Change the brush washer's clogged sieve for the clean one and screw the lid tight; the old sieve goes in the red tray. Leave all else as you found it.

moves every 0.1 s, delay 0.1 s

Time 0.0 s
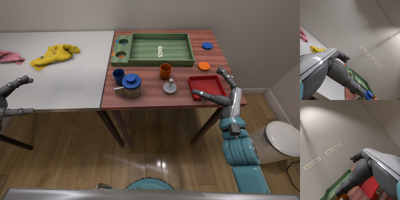C557 R553587321438503578576480561096t515488623i521606624m504606625e577607200 L414585306590496544544513411096t515512623i521394624m504394625e385570196

hold
B500500494
B500500480
B500500462
B500500448
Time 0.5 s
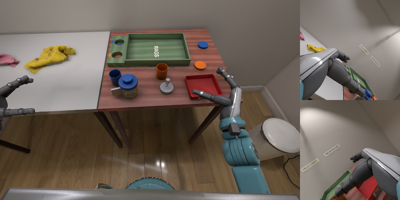C557 R553587321438503578576479561096t515488623i521606624m504606625e577607200 L414585306590496544544513411096t515512623i521394624m504394625e385570196

B500500443
B500500445
B500500455
B500500470
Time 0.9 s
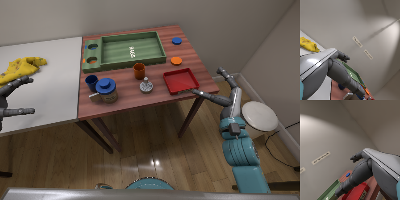C557 R553587321438503578576480561096t515488623i521606624m504606625e577607201 L414585306590496544544513411096t515512623i521394624m504394625e385570194

hold
hold
L500500500 B500500500
R497500500500499500500t500505501i500495501m500495500 L503500501500496503500t500494501i500506501m500506500
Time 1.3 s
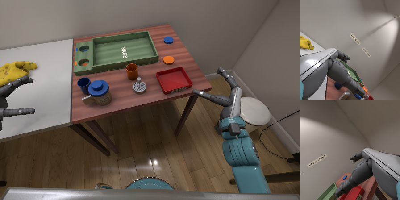C557 R553587321438503578576479561096t515488623i521606624m504606625e577607200 L414585306590496544544513411096t515512623i521394624m504394625e385570196

R494501501499498499500 L507500503501492506500t500489501i500511501m500512500
R488502502498496498500i500495501m500495500 L509499504501488509500t500489501i500512501m500512500
R482502503497494498500t500505501i500497501m500499500 L511499505500485511500t500488500i500512500m500512500
R475503505496491497500t500516503i500490502m500496501 L513499505499485512500t500488500i500511500m500512500
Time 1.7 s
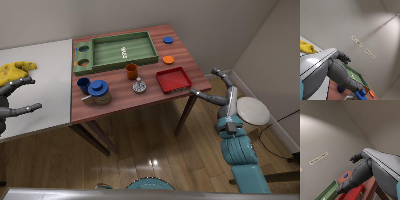C557 R548588322435505576573479565093t515493624i521600625m504601625e579607201 L417585307583504556554519418080t515501624i521406626m504406625e389574192

R471502505495490496500t500504501i500499500m500499500 L515500506498487513500t500492500i500505500m500507500
R469502506494489496500t500511501i500494501m500496500 L515500508495489514500t500487500i500507500m500505500
R468502506495488496500t501516500i500491501m500493500 L515499508493491515500t500499500i500501500
R468503506495488496500t501519500i499488501m500493500e522497537 L515499508491494516500t500498500i500502500
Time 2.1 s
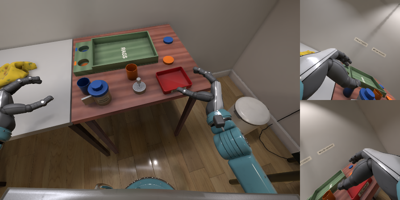C557 R535589324425514564562481577077t515504626i521594627m504598625e589607211 L422585311568523570564527428057t515488625i521416626m504415625e396580189

R468503505494489496500t500487498i500507498m500502500e519496539 L514498510490497516500t501479497i500514499m500509499
R467503506494489495500e513495539 L514499510489501515500t500499500i500502500m500502500
R466503506495488495500e507495538 L513500510489504514500t500490499i500508499m500505499
R466505506495488496500e503495538 L512500510490507514500t499511501i500494500m500498500
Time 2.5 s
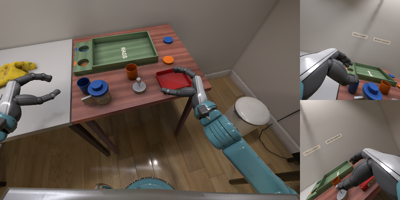C557 R521591325416524549547484587083t515499625i521597626m504598626e596606228 L428586315558548566559530425043t516479624i521423625m504420625e387576197

R466507506494489496500e499495537 L511499510490510514500
R465508506495489496500e495495535 L511499509491511513500
R465510506495489496500e491495533 L511499508492512513500
R466511505495490497500e489496531 L510499508493514512500
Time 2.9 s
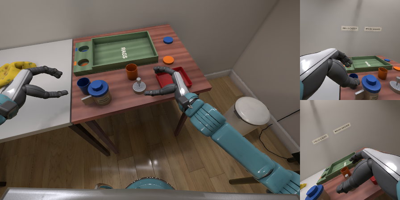C557 R505594327411533533531489595088t515495624i521598625m504598626e595604243 L433586318555567549541530414053t515487625i521419625m504419625e374559214

R466512505495491497500e487495529 L510499508494515511500
R466514505496491496500 L510500508495515511500
R466515505496491497500 L509499507496515511500
R468515505496492497500 L509499507497516510500
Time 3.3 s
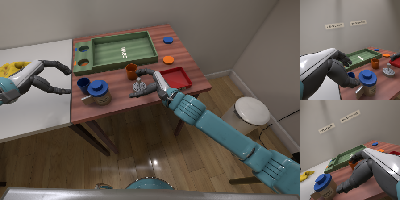C557 R490600329410539518517494598088t515495624i521598625m504598626e589602256 L437587321551580531516527405054t515488625i521419625m504419625e369545227

R470514504496493497500 L509499507498516509500
R475512504497494498500 L508500506498516509500
R480510503498495498500 L507500506499517509500
R487507502 L508500506499518509500
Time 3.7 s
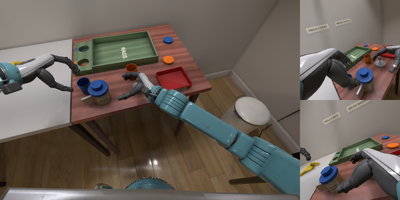C557 R478607331410543507507499600088t515495624i521598625m504598626e581600264 L441587323545588516489523403054t515488625i521419625m504419625e369539236

R493503501499498499500 L508500505499517509500
R497502500 L508500505500517509500
R498501500 L508500505501518508500
L507500505501518508500
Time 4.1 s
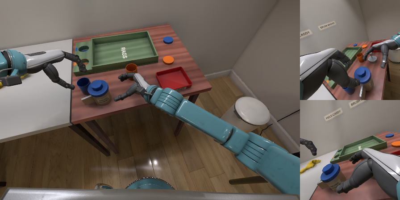C557 R475608331410544504504500600088t515495624i521598625m504598626e579599267 L444587325535593505461519410054t515488625i521419625m504419625e371532246

R500500500 L507500505501518508500
L508501505501518507500
L508500504502518507500
L507501504502518507500
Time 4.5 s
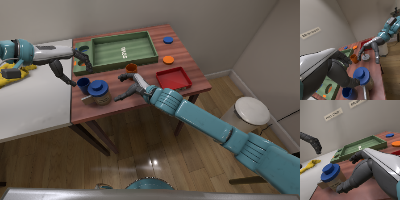C557 R475608331410544504504500600088t515495624i521598625m504598626e578599267 L446587327525597498436515424054t515488625i521419625m504419625e375527255

L507501504502518507500e511490519
L507501504503518506500e511492519
L507500504503518506500e511492517
L506500503503518506500e513491518
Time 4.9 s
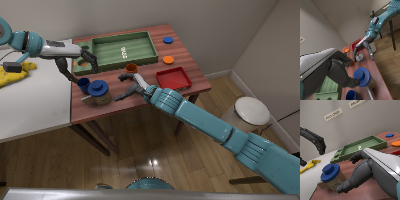C557 R475608331410544504504500600088t515495624i521598625m504598626e578599267 L449588329515599497417510445054t515488625i521419625m504419625e379524263

L506500504503518506500
L507501504503518506500
L507501503503518506500
L505500502502514505500
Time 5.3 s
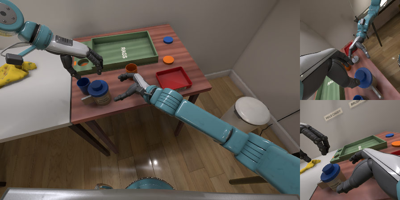C557 R475608331410544504504500600088t515495624i521598625m504598626e578599267 L451587330506600498406505466054t515488625i521419625m504419625e384521271

L503500502501510503500
L502500502501506502500
L501501501501503501500
hold
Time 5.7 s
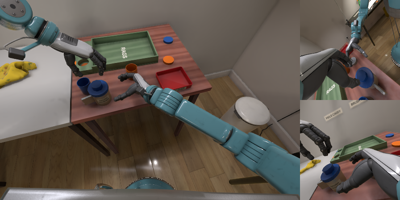C557 R475608331410544504504500600088t515495624i521598625m504598626e578599267 L453588331500600500401500483054t515488625i521419625m504419625e388521275

L500500500500501500500
hold
hold
hold
R495503500e497498502 L500504499t501498500i500502500m500501501
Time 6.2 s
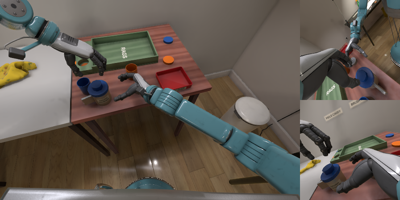C557 R475608331410544504504500600088t515495624i521598625m504598626e578599267 L453588331500600500401500484054t515488625i521419625m504419625e388521276

R488506500 L500509499
R480510500 L500516499e502500503
R475513500 L500521499m500501500e503500503
R475513500 L500520500e503504504
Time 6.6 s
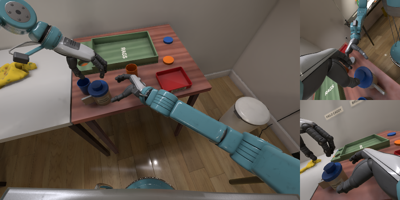C557 R470611331410544504504500600089t515495624i521598625m504598626e574600267 L453592331500600500401500484051t515486625i521420625m504420626e389522276

R477512500 L500518500e501507503
R478510500 L501515500e500508502
R479510501 L500514500e502507504
R482509501 L500511500e503503504
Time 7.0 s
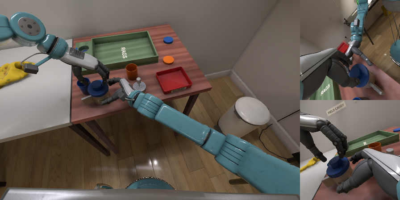C557 R460616331410544504504500600089t515495624i521598625m504598626e564601266 L453600331500600500401500484051t515486625i521420625m504420626e389524278

R487507500 L500509500e502500502
R493504500 L500505500
L500502500
hold
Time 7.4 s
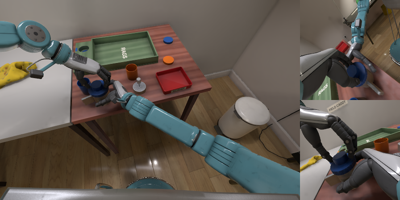C557 R454619331410544504504500600089t515495624i521598625m504598626e557601266 L453604331500600500401500484051t515486625i521420625m504420626e390525279

hold
hold
L500493500t500504500i500496500m500496500
L500484499
L499471497501500500500
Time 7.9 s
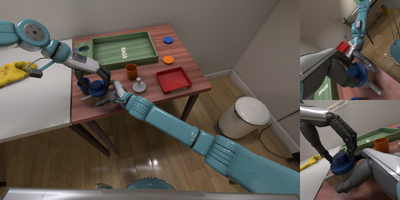C557 R454619331410544504504500600089t515495624i521598625m504598626e557601266 L453602331500600500401500484054t515487625i521419625m504418626e390524279

L496461491502500500500
L490461477504500499500
L485466463507501499500
L483470455509502498500
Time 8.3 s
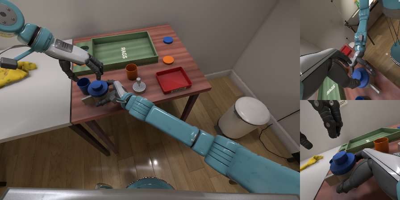C557 R454619331410544504504500600089t515495624i521598625m504598626e557601266 L450586324501600505401502484058t515490625i521417625m504416626e385518270

L482472453509502498500
L482473452509502498500
L482473452509502498500
L482473453508502498500
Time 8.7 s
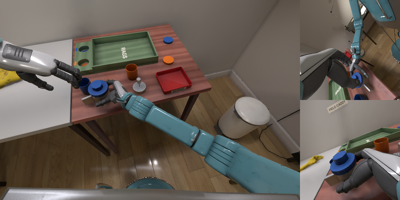C557 R454619331410544504504500600089t515495624i521598625m504598626e557601266 L443574304504598520401507488058t515490625i521417625m504416626e371527244

L481476454508502498500
L479490459509503494500e513572455
L477506467509504489500
L478523481506504485500
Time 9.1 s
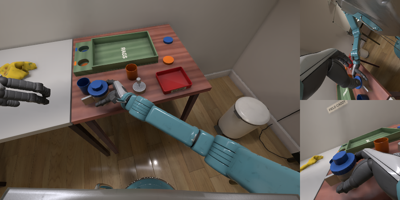C557 R454619331410544504504500600089t515495624i521598625m504598626e557601266 L435566286513593534402516493058t515490625i521417625m504416626e372557223

L482537495504504484500
L486546508502505484500
R500500500 L492547518500505486500
L504538531496505493500
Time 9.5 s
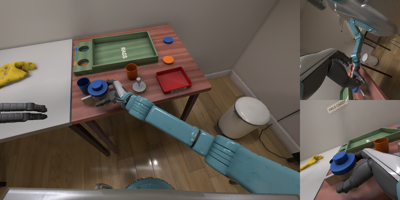C557 R454619331410544504504500600089t515495624i521598625m504598626e557601266 L429580285534586538407537500058t515490625i521417625m504416626e385579209

L515526541493505502500
L518512540492504508500
L518502533493503511500
L518497529493502511500
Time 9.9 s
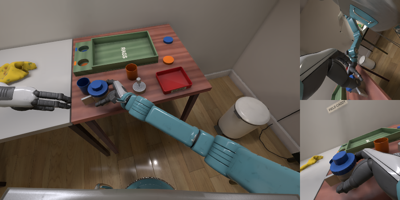C557 R454619331410544504504500600089t515495624i521598625m504598626e557601265 L435592301537589526407537504058t515490625i521417625m504416626e380576224

L517497528493501510500e500488549
L516497528494501510500e514507549
L517496527494502510500e523516550
L521496532493502512500e530511558
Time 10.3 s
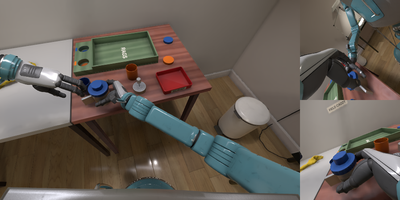C557 R454619331410544504504500600089t515495624i521598625m504598626e557601266 L442592313523596516403523504058t515490625i521417625m504416626e379571246

L526497539491503514500e535498566
L525502538492503514500e535491559
L520512530494503511500
L512520518496501507500
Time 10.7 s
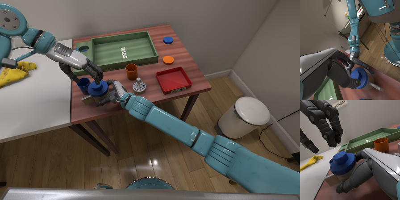C557 R454619331410544504504500600089t515495624i521598625m504598626e557601265 L450592326506600503400506507058t515490625i521417625m504416626e394572272

L504523508
L500521502
L500518500
L500511500
